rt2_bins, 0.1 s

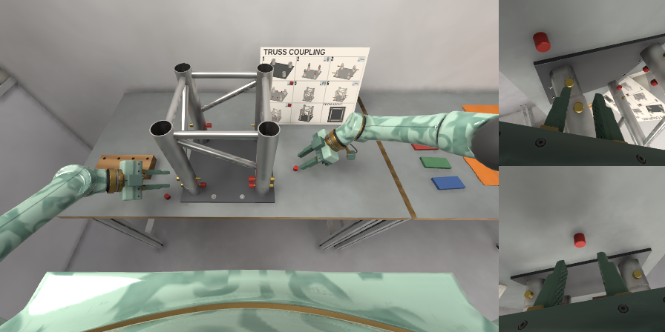R 514 -193 61, 1 57 -82, -100 1 0, 42. L 420 273 91, 37 -71 -60, 86 1 51, 31. Base. Head 0 57. Camera 118 0 636, 54 0 -84, 0 -100 0

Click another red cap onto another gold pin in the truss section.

0 128 130 121 128 128 129 158 128 128 128 128 128 128 184 128 128 128 128 128
